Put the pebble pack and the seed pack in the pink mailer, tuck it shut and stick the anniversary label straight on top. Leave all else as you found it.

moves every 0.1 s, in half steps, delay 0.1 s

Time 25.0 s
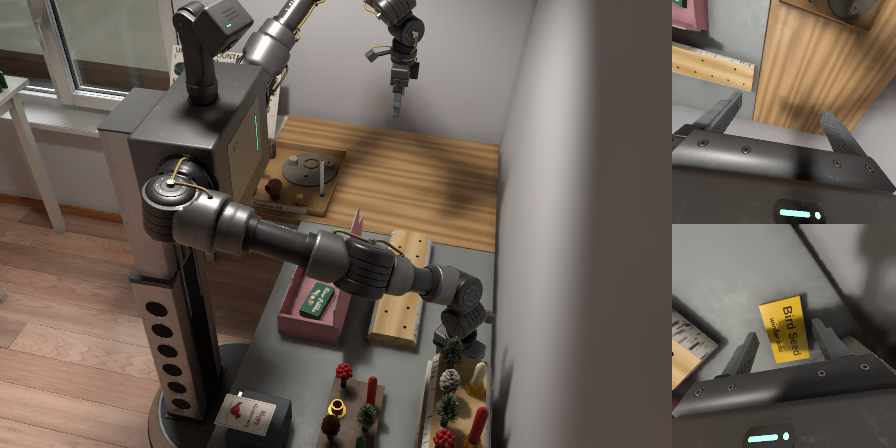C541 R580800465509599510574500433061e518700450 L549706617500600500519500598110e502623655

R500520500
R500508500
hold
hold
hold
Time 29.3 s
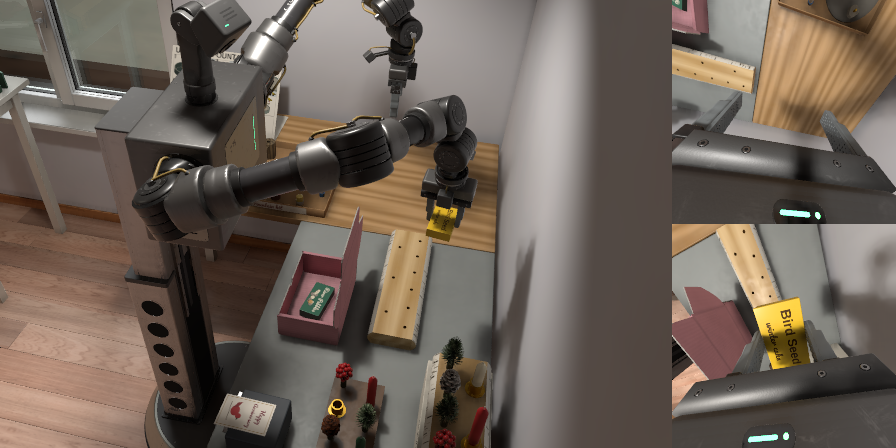C541 R565721512505599513593500464054e509644466 L545707617499600500519500598110e496623656

B449500496
B441500496
B436500495
B433500495
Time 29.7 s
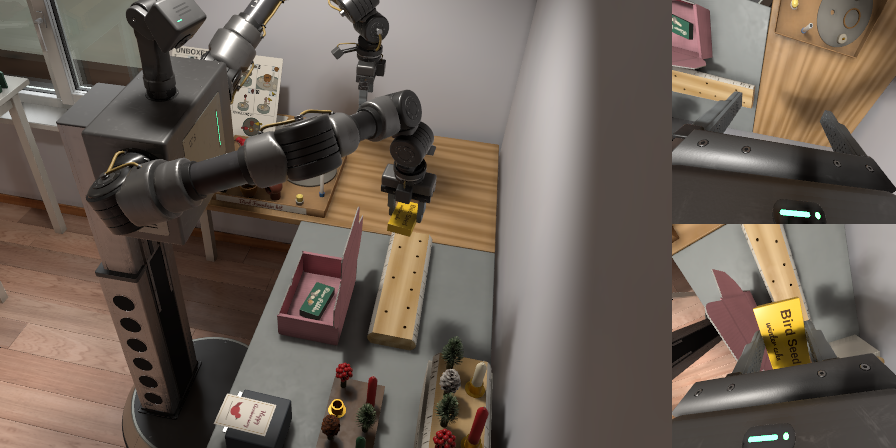C541 R540720515505599513593500463054e485643470 L521706621500600500520500598110e474623660

B434500495
B436500496
B440500496
B447500496
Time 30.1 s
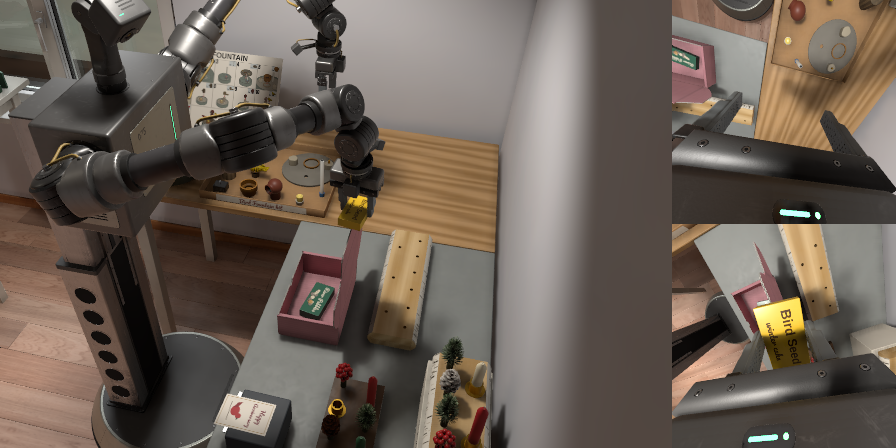C541 R512720519506599513593500462054e458643474 L495706625500600500521500598110e449623665

B457500496
B467500497
B479500498
B491500500
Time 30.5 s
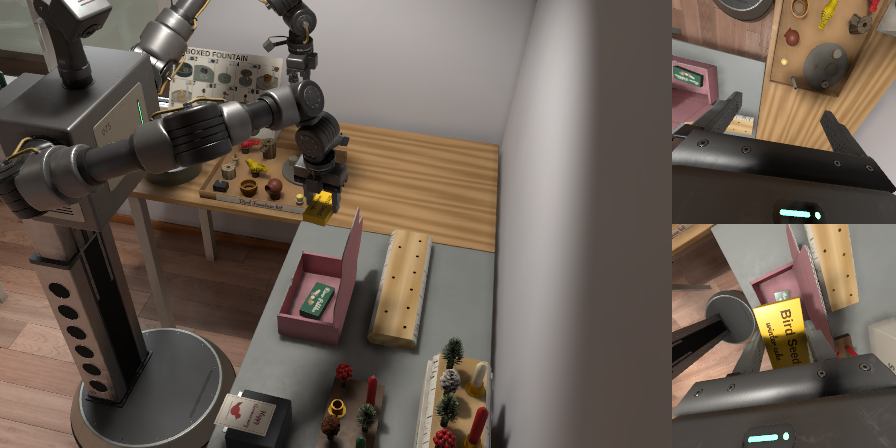C541 R498720521506599513592499461054e445643477 L481706627500600500522500597110e437623667

hold
hold
hold
hold
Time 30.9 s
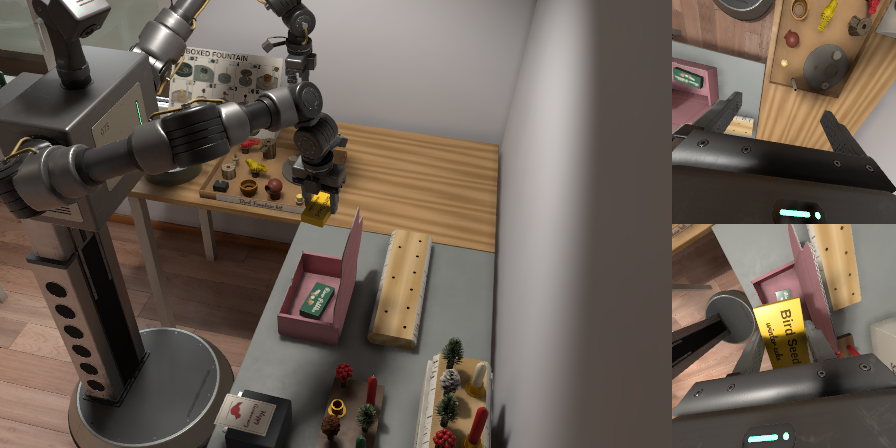C541 R498721521505599513592500461054e442644477 L482707627500600500522500597110e435623668

hold
hold
hold
hold
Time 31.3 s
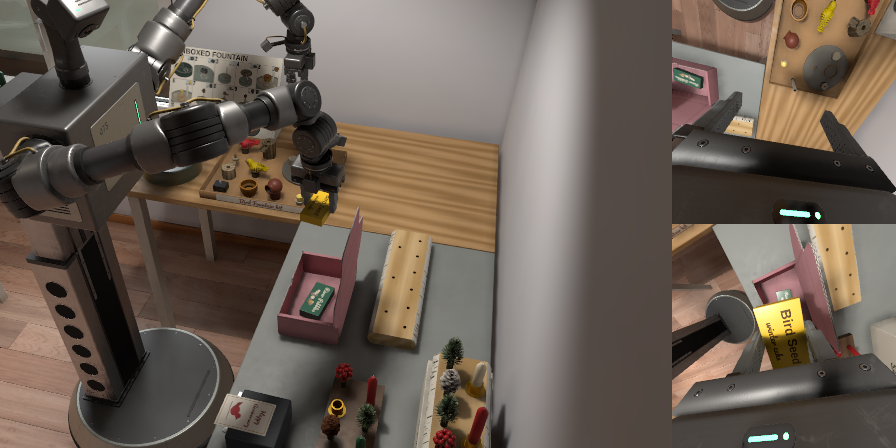C541 R498720521506599513592500461054e443643477 L481706628500600500522500598110e435623668

hold
hold
hold
R496526500
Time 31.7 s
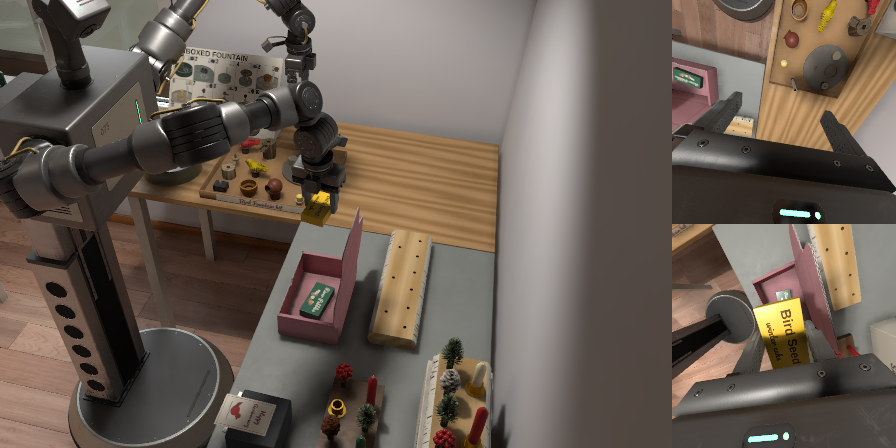C541 R498720521506599513592500461054e443643477 L481706628500600500522500598110e435623668

R494556501
R494592501
R494608501
R493620500
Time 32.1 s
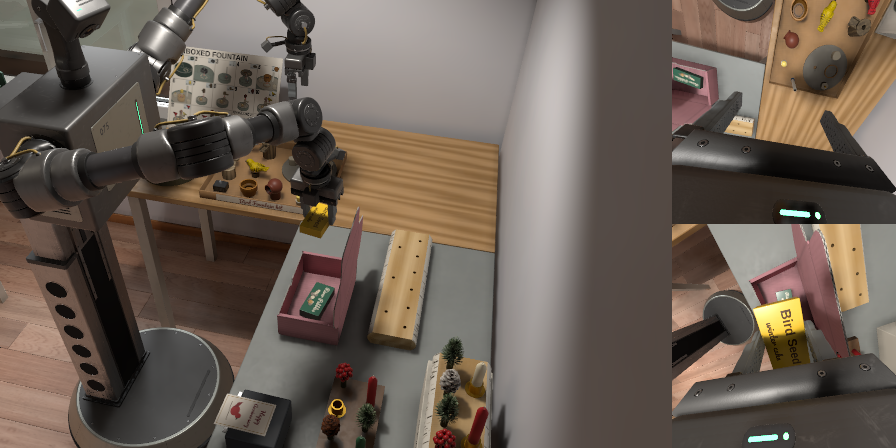C541 R497732522506599513592500461054e444649475 L481706628500600500522500598110e435623668

R496620500
R497620499
R498622501
R502622499
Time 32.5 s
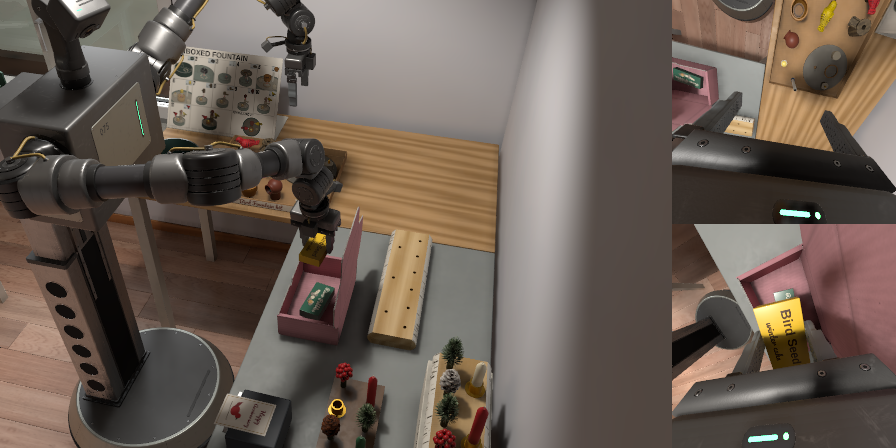C541 R496756522505599513592500461054e448664474 L481706628500600500522500598110e435623668

R503618501
R503598498
R502572499
R502538499
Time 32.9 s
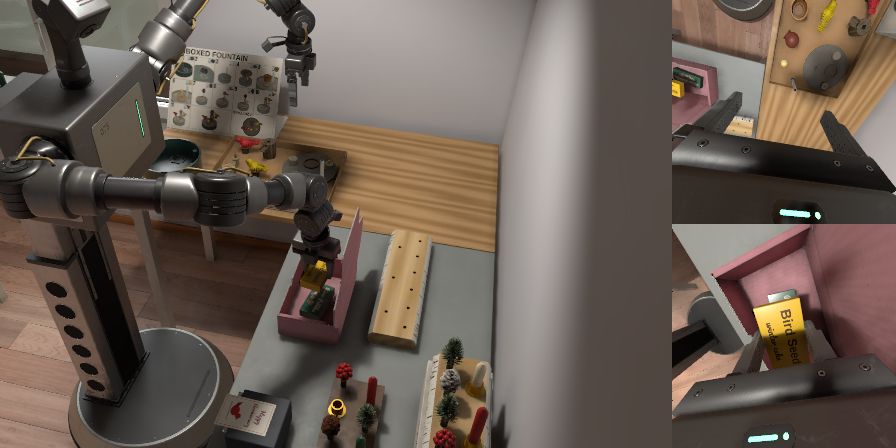C541 R497777521505599513592500461054e449680477 L481706628500600500522500598110e435623668

R500514500
hold
hold
hold
R500512500
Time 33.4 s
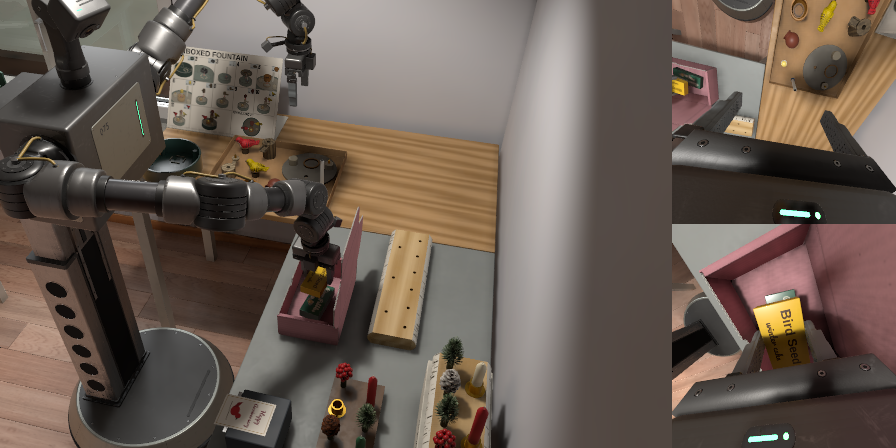C541 R497780521506599513592500461054e449683478 L481706628500600500522500598110e435623668

R500526500
R498542501
R500548500
R499552498
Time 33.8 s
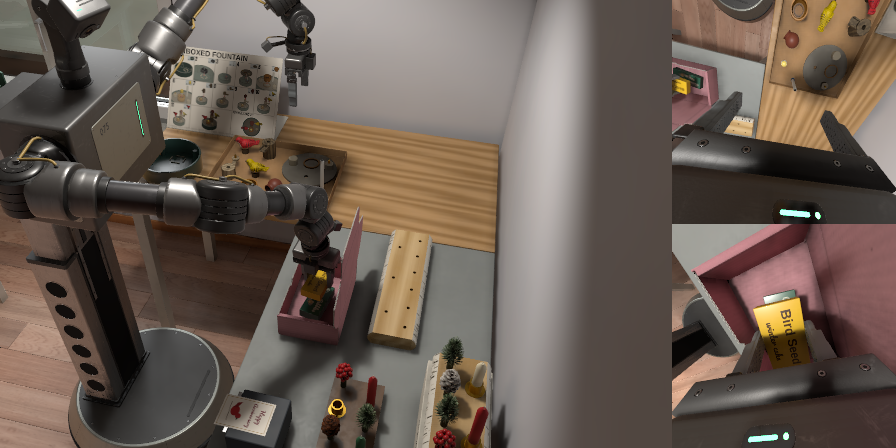C541 R497785522506599513592500461054e449687480 L481706628500600500522500598110e435623668

R499550498
R498538501
R498526501
R500514500
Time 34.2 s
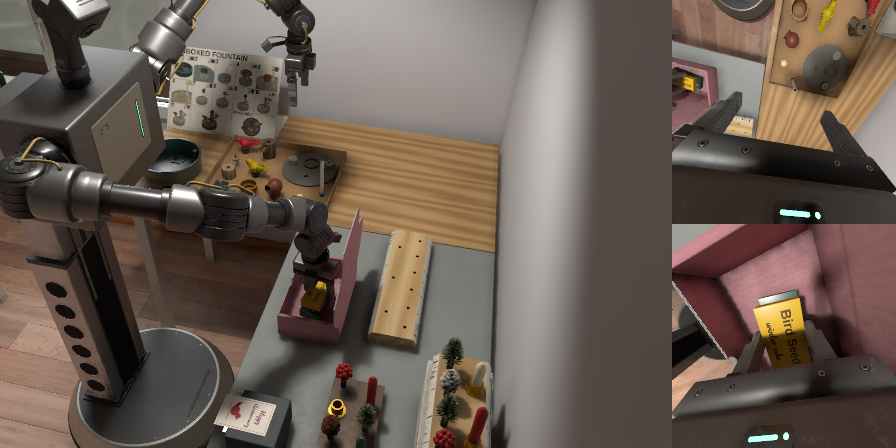C541 R497795522505599513592500461054e448694483 L481706628500600500522500598110e435623668

R500506500500502500514
hold
hold
hold
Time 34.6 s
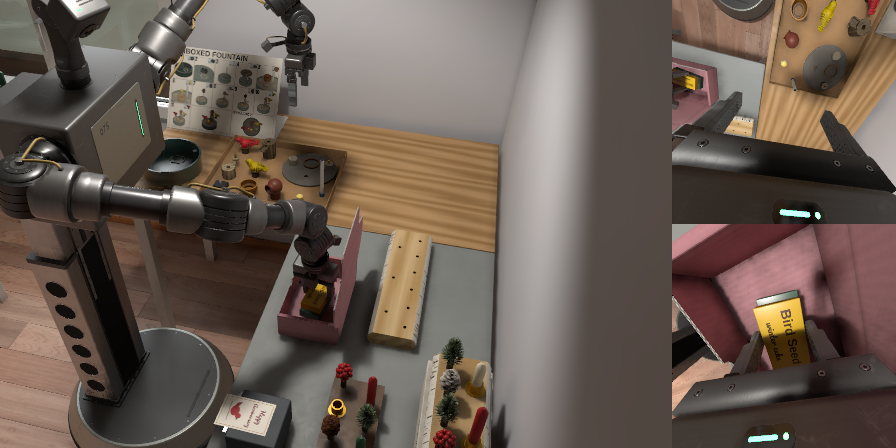C541 R497796522506599513592500461066e448695483 L481706628500600500522500597110e435623668

hold
hold
R499488498
R499474498
R500460500
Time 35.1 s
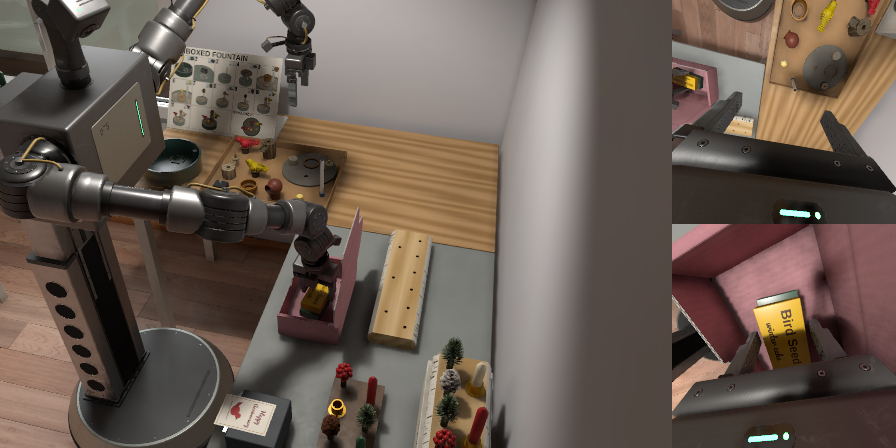C541 R497795522506599513592500461068e448695483 L481706628500600500522500598110e435623668

R500454500
R500452500
R500458500
R499474498
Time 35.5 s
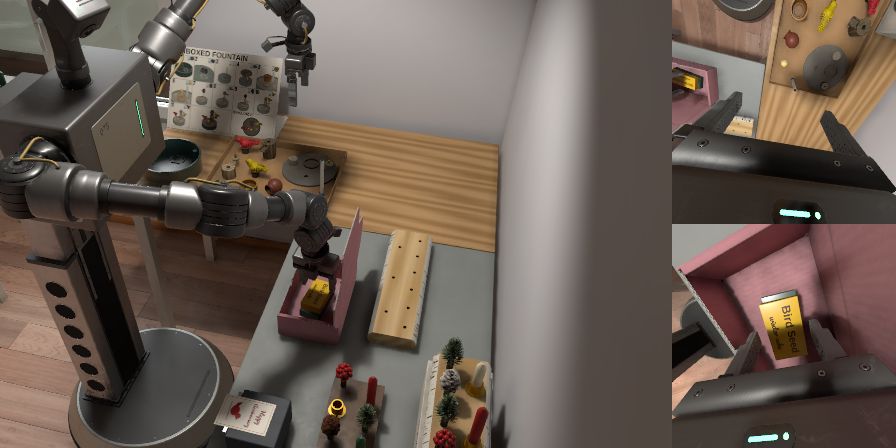C541 R497786522506599513592500461068e449687480 L481706628500600500522500598110e435623668

R499488498
hold
hold
hold
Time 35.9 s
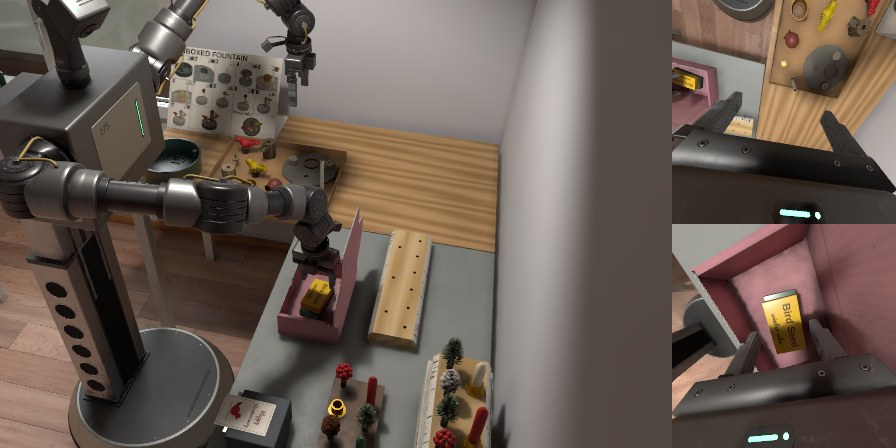C541 R497784521506599513592500461068e449686479 L481706628500600500522500598110e435623668

hold
L500498504
L501498513498498497500
L501496525497496495500
L500496537496494493500e470506531
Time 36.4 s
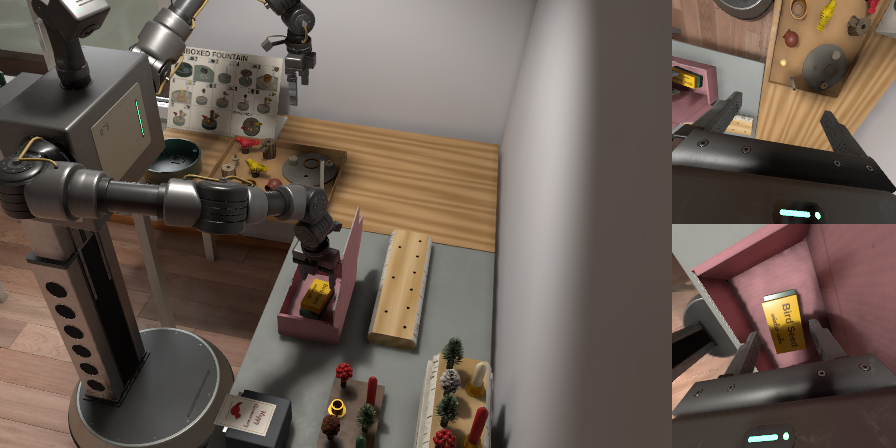C541 R497784521506599513592500461068e449686479 L481706630502600499521501598110e433624670

L499494547495494491500e461508536
R500500500 L498496552492494491500e454514545
L497500555491492489500e448526553
L496506558489492488500e445532557
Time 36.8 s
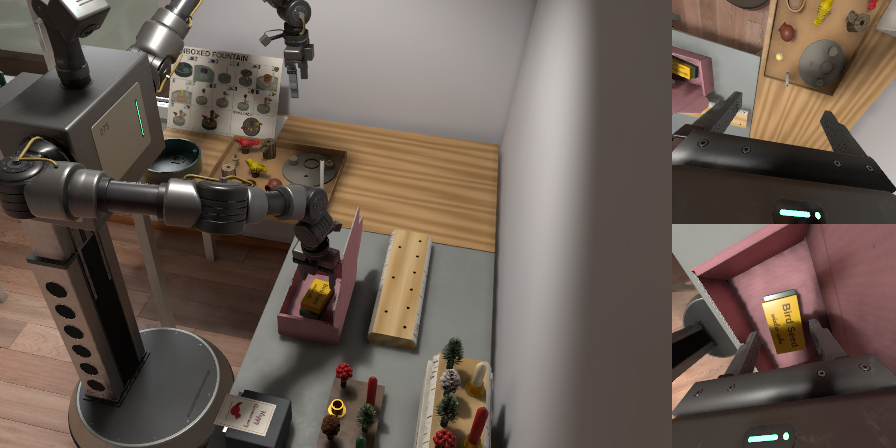C541 R497784521506599513592500461068e449686479 L481705638507600495518504598110e428626676

L494514559488492486500e442544559
L494520557485494486500e441554562
L492530551485496486500e444568560
L494538538483498487500e451580558
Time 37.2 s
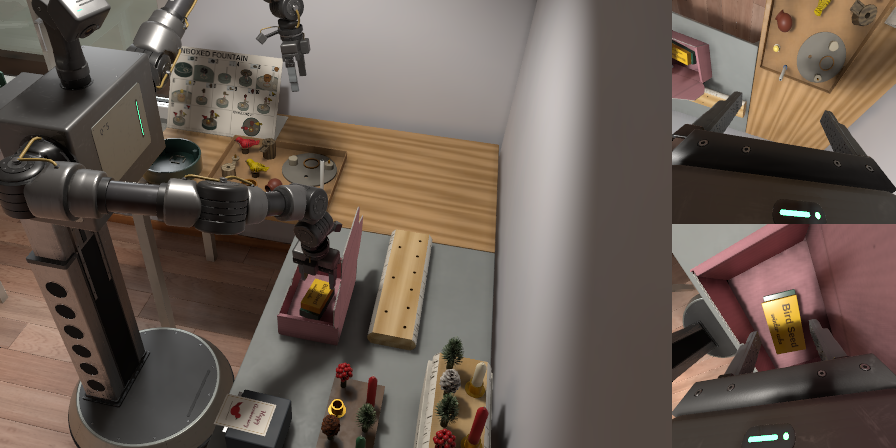C541 R497784522506599513592500461068e449686479 L480709650517597485514513598110e414637690

L497546523481500488500e460588551
L501552506479504487500e469594543
L507558489480508486500
L514560469480512486500
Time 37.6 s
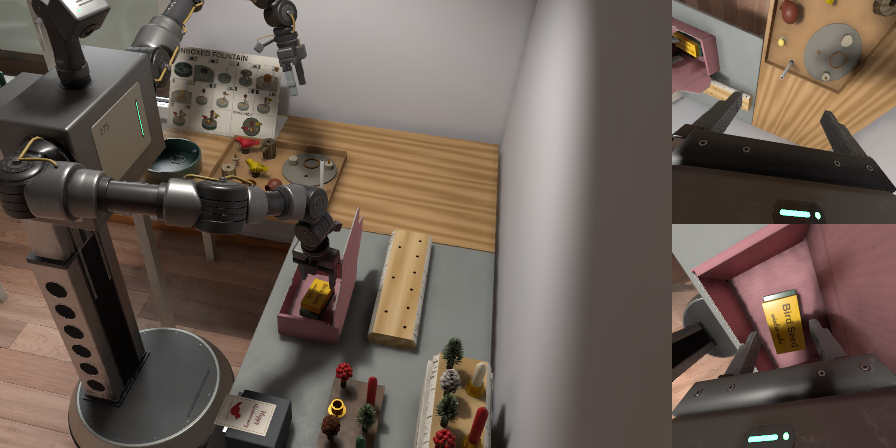C541 R497784522506599513592500461068e449686479 L480719652525592471518525595110e407656699

L519558450480516486500e510608517
L525554430482520485500e528608505
L531546413484524484500e539606496
L533538400486528483500e552592486
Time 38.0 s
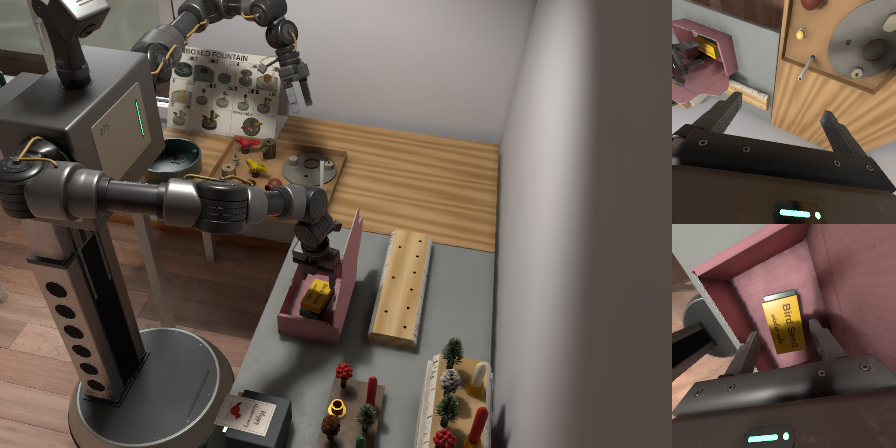C541 R497784522506599513592500461068e449686479 L484728642529586458530533589110e409671701

L534528390487530482500e562580476
L533516384490532483500e567564468
L529506382493532481500e577550461
L525498384496532481500e575540457
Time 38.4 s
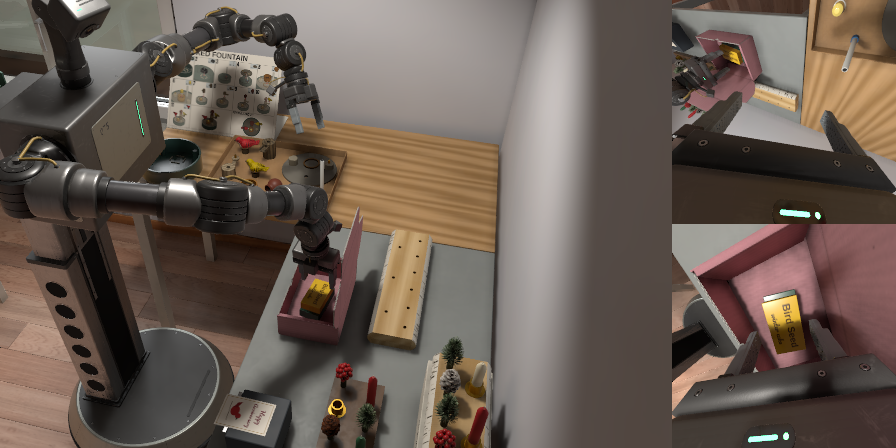C541 R497784522506599513592500461068e449686479 L491734618528578445554535577110e425690695

L523492388498532480500e572526456
L518488395498530480500e572516452
L514486404501528481500e563504457
L509484416502526483500e557500458
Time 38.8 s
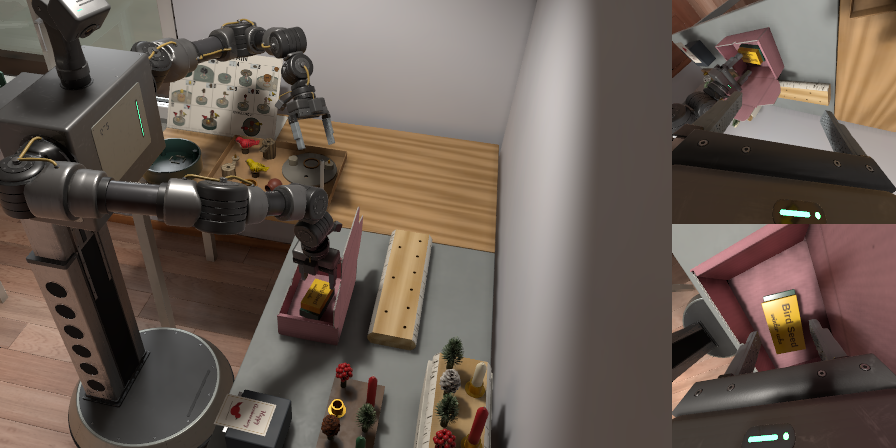C541 R497784521506599513592500461068e449686479 L494732600526575439570528565110e435693688

L506484427503522485500e550496462
L504484440504518486500e541494467
L502488451503514489500e534494471
L500490463502512492500e525492479
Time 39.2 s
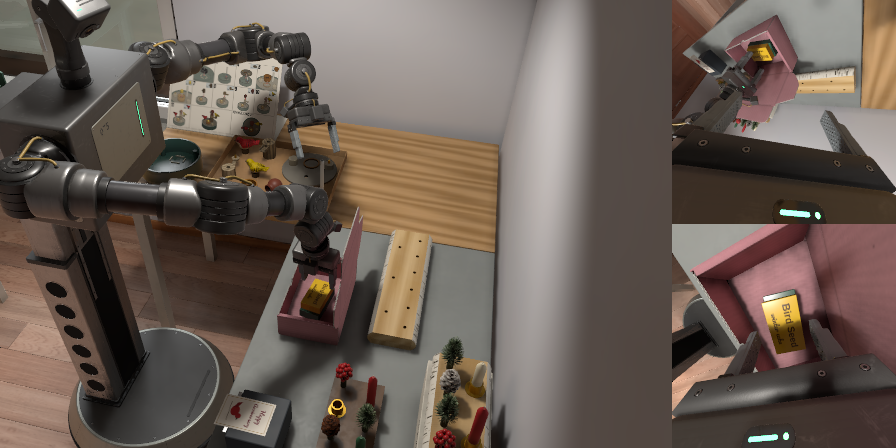C541 R497784521506599513592500461068e449686479 L496729586525574437582518554110e447693679

L500494477501508495500
hold
L499498498
hold
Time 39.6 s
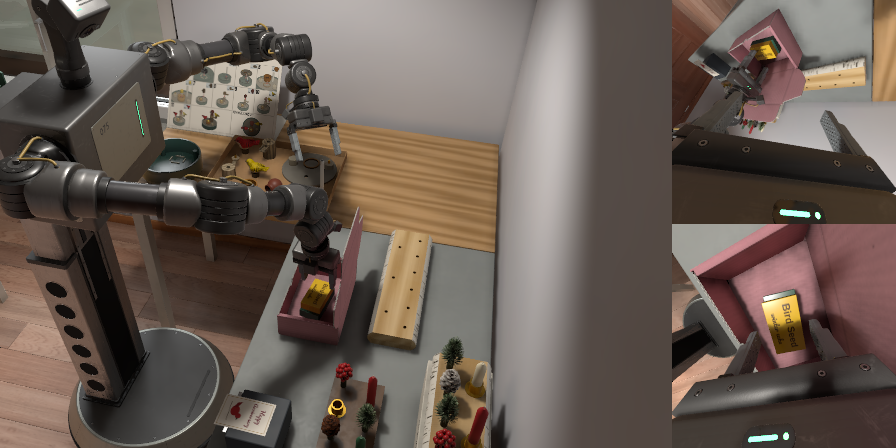C541 R497784522506599513592500461068e449686479 L496728583525573437584516551110e449692678

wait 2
R491476484 L504506495504518491460
R480454465 L510512490509538479460
R466442432 L515518482513560467460
R452450405502498499460 L519520477514574460460
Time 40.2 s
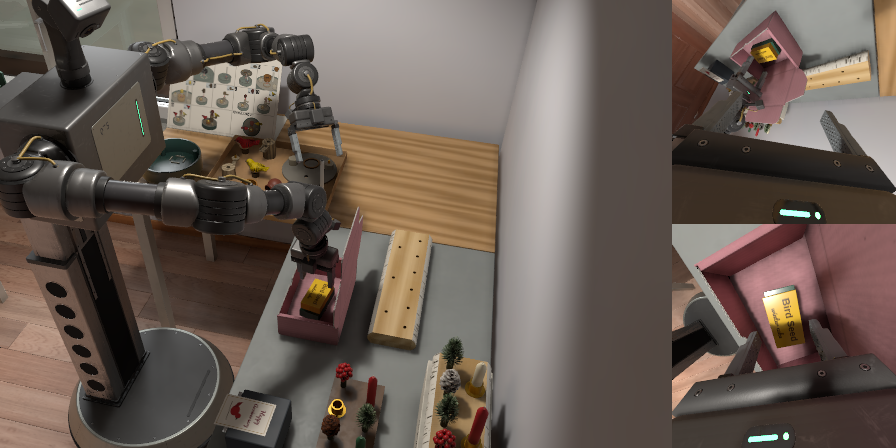C541 R495780519506599513592500461068e449682474 L497729582522573436590510542107e450692677

R449458387510496497460 L521520476513580455460
R451466383516494495460 L522522478510582453460
R459470381519492493465 L522524478509580451460
R472468380523492491500 L523524480507580448472
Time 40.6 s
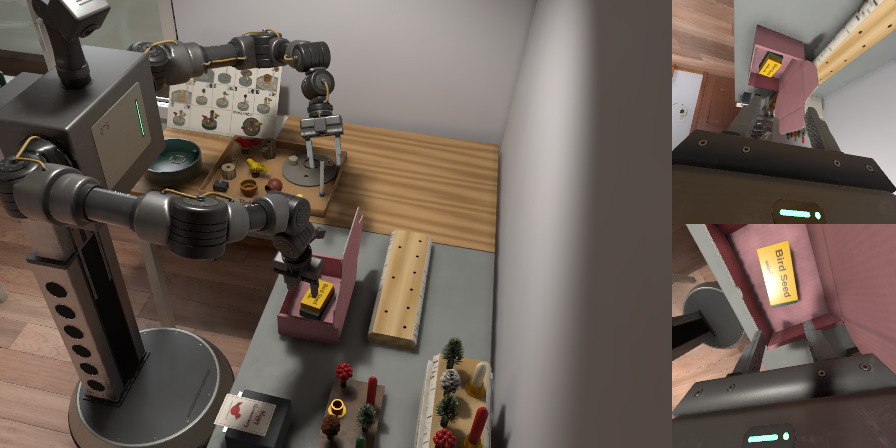C541 R485771497508598519593499463040e439674441 L501734577508574434596477485047e457693668

R498464381527490491500 L524522482504580447500
R527458390529490490500 L522522483504580447500e529484462
R568454417529488490500 L524522482504578447500e530480460
R594450446526490489500 L525524483503578445500e530478460
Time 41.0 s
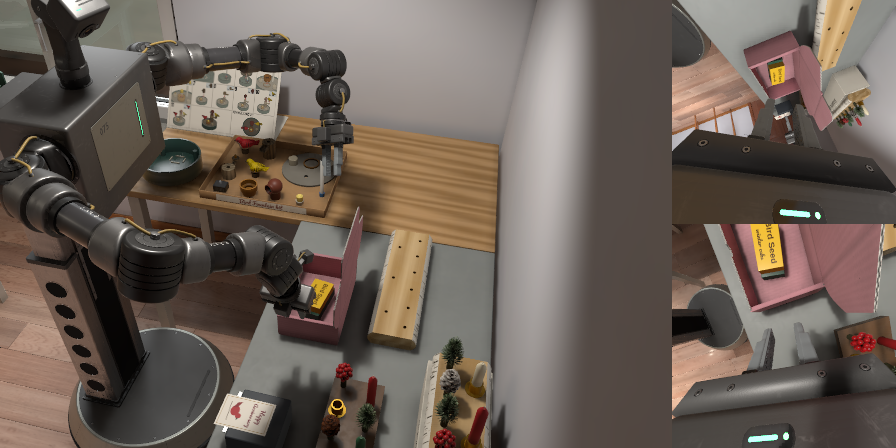C541 R485764477512593534595499468028e428673424 L505738574499575434569452445026e462692663

R593458474518492492500 L528526484501578446500
R576468491510496494500 L526526485499578445500
R543482498 L525522483499578445500
L524522482499578443500
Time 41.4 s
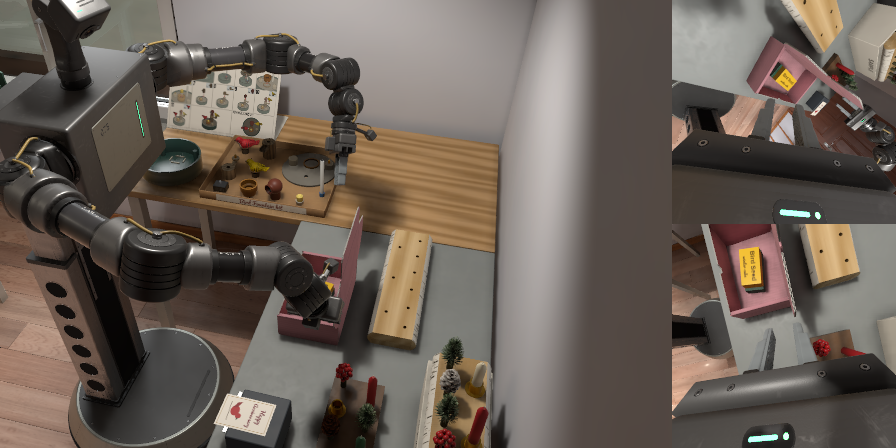C541 R503756470515587548596498474026e432673428 L511743570492577437505437422026e468688652

L524522482499578443500
L524522482499578443500
R500500500 L527522482499578445500
L528524484499578445500
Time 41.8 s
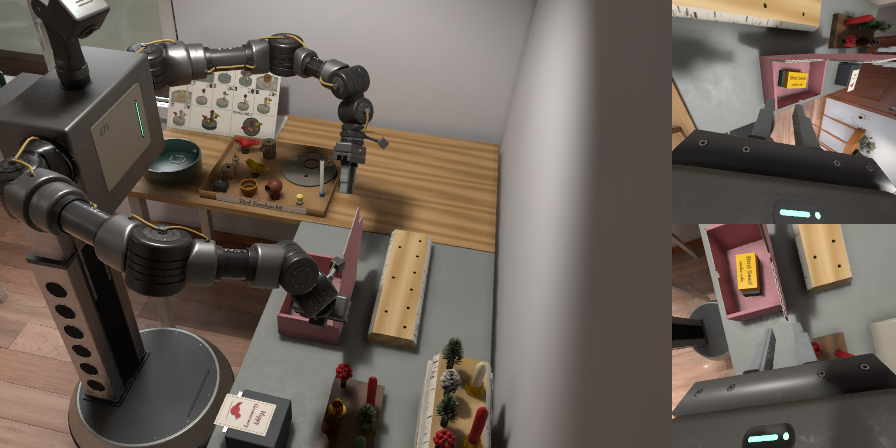C541 R503755469515587548596498474026e432673429 L515747567490580440451444433026e472685645

L528524484500578444500
L526524485500578444500
L527520482500578444500
L526520485501576446500
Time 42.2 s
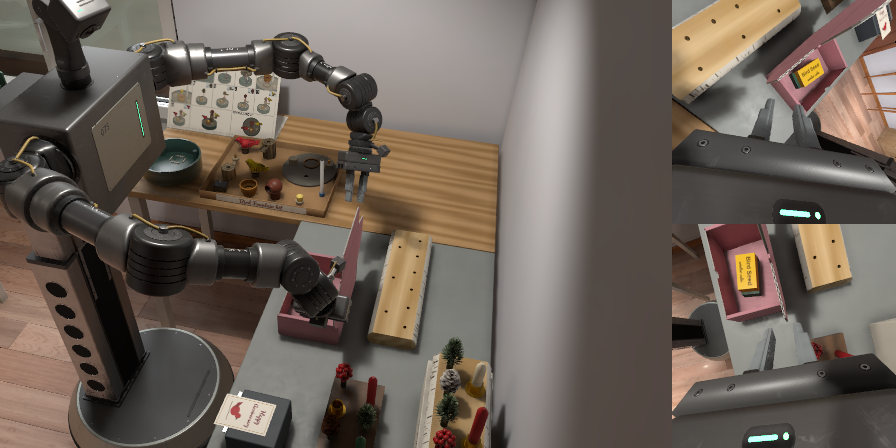C541 R504755469515587548596498474026e432673429 L521752564490584446406474477026e476680634

L523518487502564455500
L516514491502548467500
L509508495501526481500
hold
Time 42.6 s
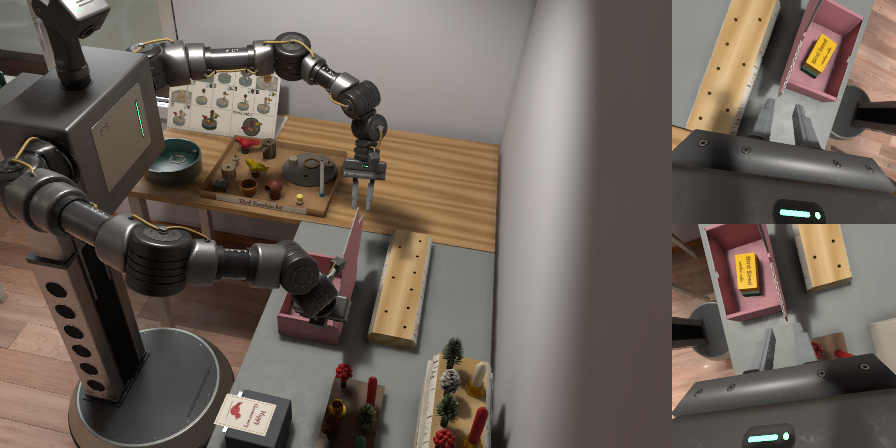C541 R504755469515587548596498474026e432673429 L525755561493586450401501515026e477678628

hold
L498498501500500500500
hold
R502508503501500502500 L501506495500502500500
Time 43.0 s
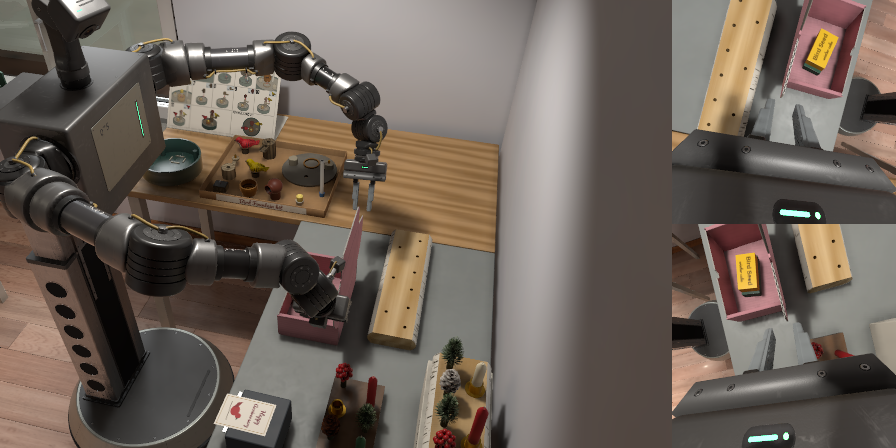C541 R503755469515587548596498474026e432673429 L525755561493587450402502517026e477678628

R506522510 L504522486501504502500
R508534518 L502534480501506502500
R509540520 L500540477
R509538520 L499538478
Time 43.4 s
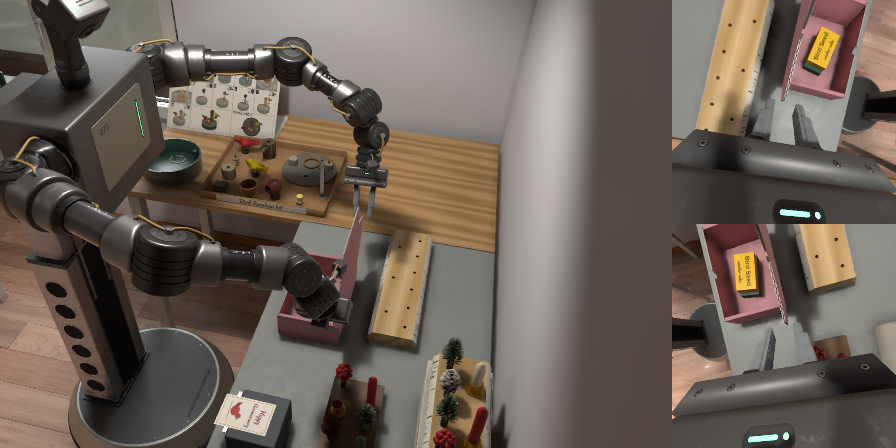C541 R505760472514587548596499474026e433676431 L525760559491587451402502520026e478680624

R506538522 L496538477
R505534520 L496534481
R504530519 L496530481
R503520510500500500500 L497522488
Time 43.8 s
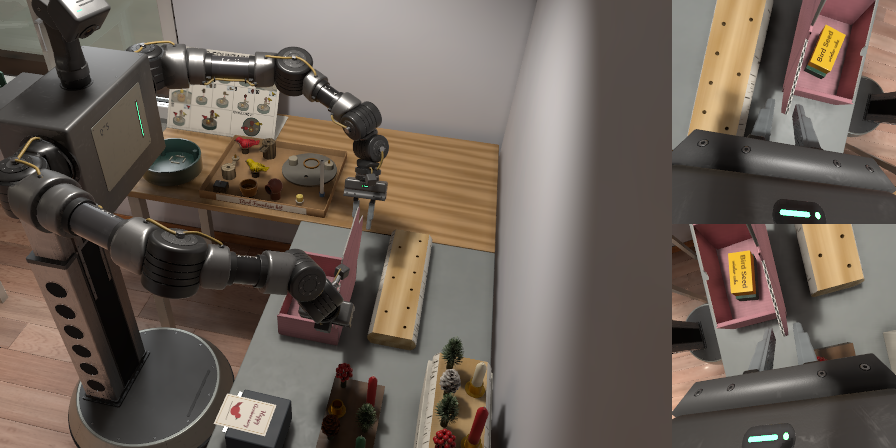C541 R506767476514586548596499474026e436682435 L525768554491587451402501520026e478685618

R501510506
hold
hold
R498498501500500500474 L498500501500500500474
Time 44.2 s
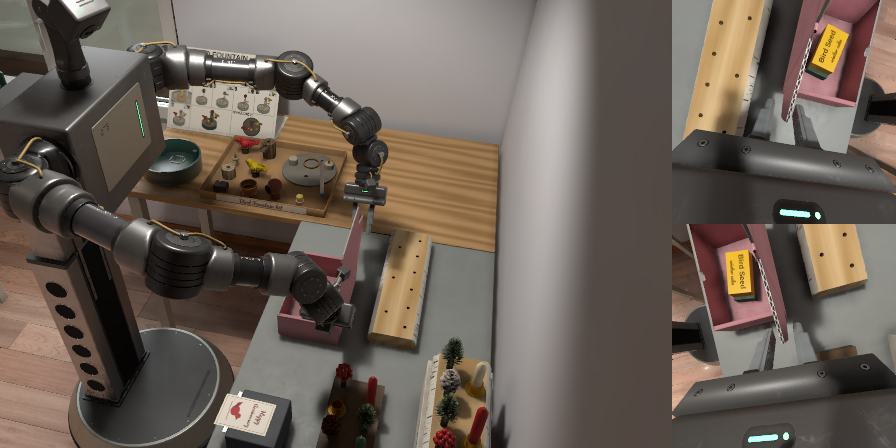C541 R506769477514586548596499474026e437683436 L525769553491587451402502520026e478686618

hold
L500500500
hold
hold
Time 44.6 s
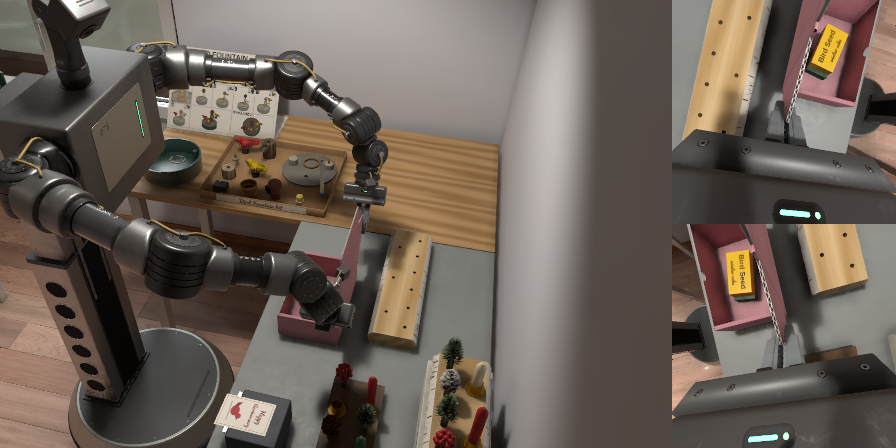C541 R506769477514586548596499474002e437683436 L524769553491587451402501520002e478686618

hold
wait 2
R496500500500512500500 L494500501500488500500
R490500503500526500500 L488500500500474500500
R483500507501542502500 L480500502499458503500
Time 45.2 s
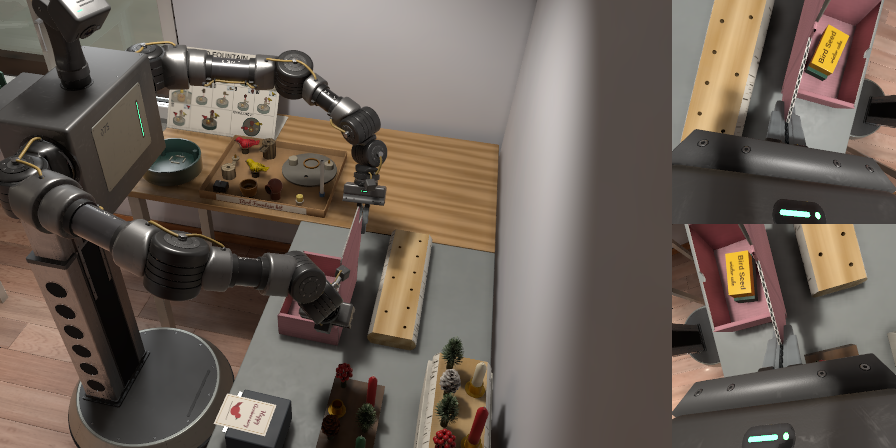C541 R506769477516587547595499470002e436683435 L524769553493587451401501516002e478686619

R478500510501552502500 L477500500499448503500
R480500514501556502500e469510458 L476500498498442501500
R479500516503558501500e474508467 L474500494498442501500
R480500518503558501500 L474498492498442501500
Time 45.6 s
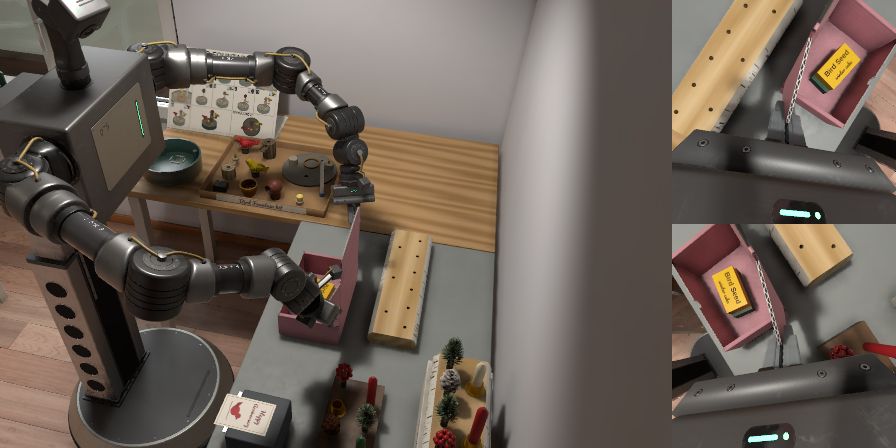C541 R502769479531587539580499440002e430684426 L520769553510587452402501482002e475690632

R483500519501558502500 L475498489498442501500
R484500521501556502500 L477500488498442501500
R487500521501556502500 L479500487498444501500
R488500523501556502500 L479500484498444501500
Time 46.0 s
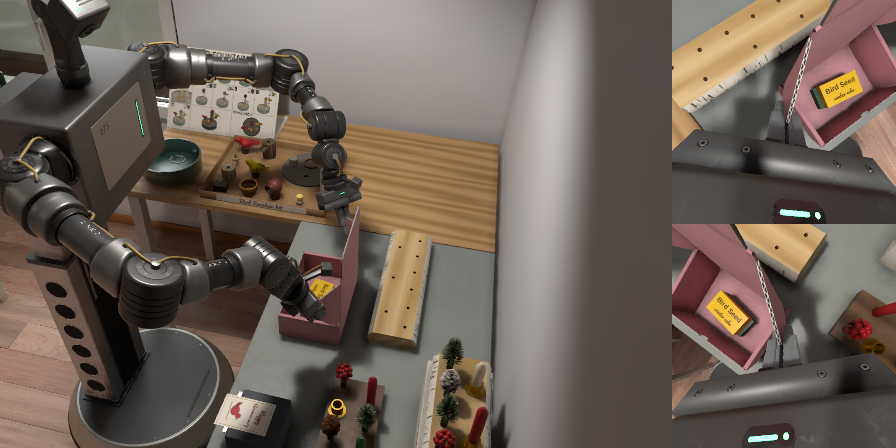C541 R499769483545586523547500412002e428687424 L515769551529587460419501442002e474694636

R492500526500558500500 L482500480499442498500
R493502525500558500500 L482500480499442498500
R493502525501556497500 L484502479498444497500
R492506526500554493500 L482504480495446491500
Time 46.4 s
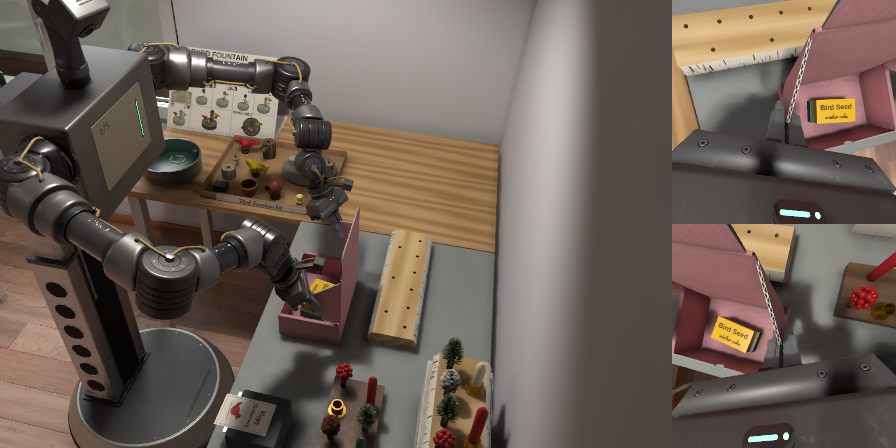C541 R497769487550586507515500401002e432688430 L512769548542586472443501418002e475696630

R489510525498552485500 L480508481494446485500
R486514524498546476500e532526567 L477514483490452475500e503526434
R483520519496536465500e524538562 L477520488487464466500
R480526514494522457500e514552548 L476526495487480457500
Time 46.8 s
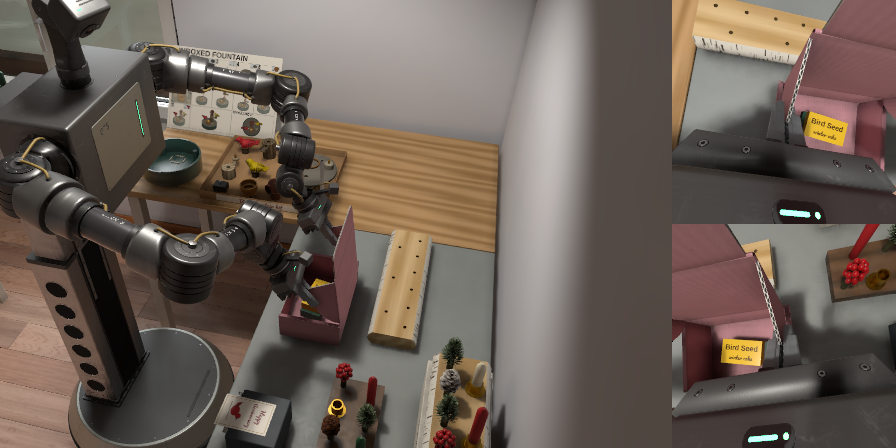C541 R495771492563577487479500402002e440693445 L507771544562577485476500403002e476701615

R480530509491510452500e503564537 L477530500486492452500
R481532507489500453500e496558530 L479532503488498451500
R482532506487498454500e501550534 L481534504491502452500
R485530502489496460500e501532538 L485530506494502457500
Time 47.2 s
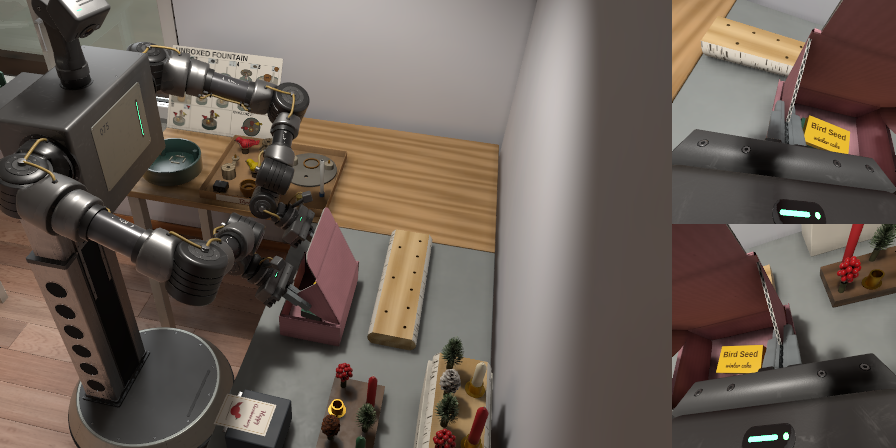C541 R491776493581556480476501403002e440702450 L504776545581556482479499402002e474707613

R489524502490498467500 L491524505496502465500
R495514499495498480500 L496514505497502479500
R498506501498500492500 L499506503
L501502502501500497500
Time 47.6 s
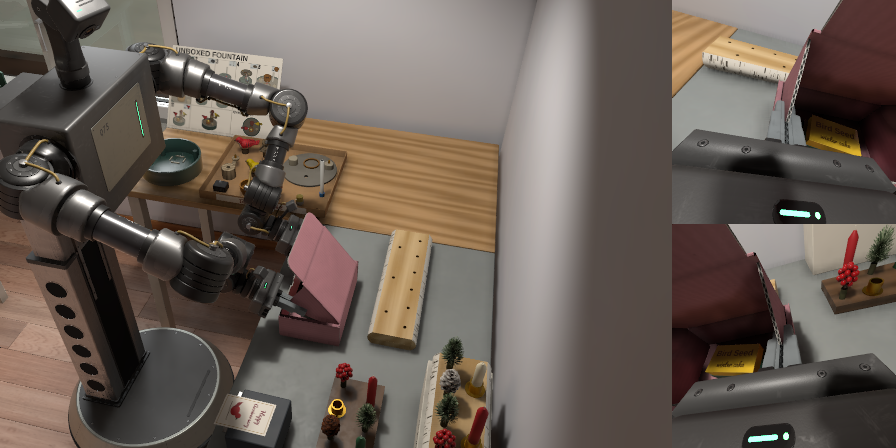C541 R490780493590538479478500403002e441708457 L502780545590538479477500403002e475703600

hold
L500500500
R500498500500500500500
L500500500499500498512
hold
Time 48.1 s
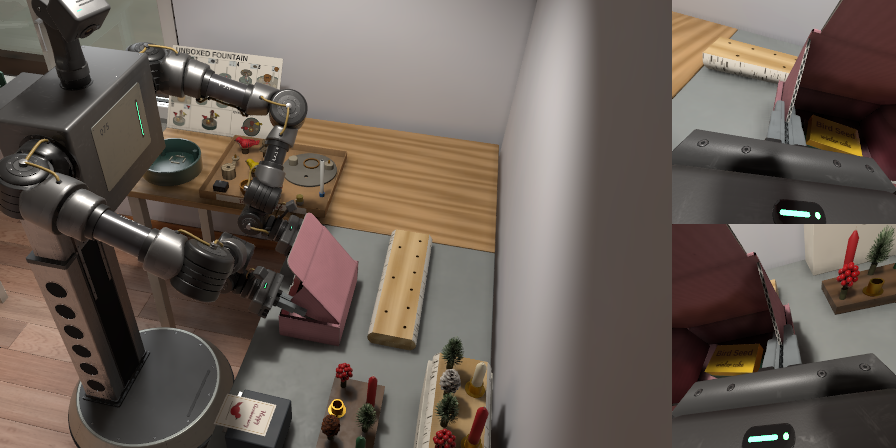C541 R490780493590538479478500403002e441708457 L502780545590538479477500403002e475703599

hold
hold
L490498503
L472494507
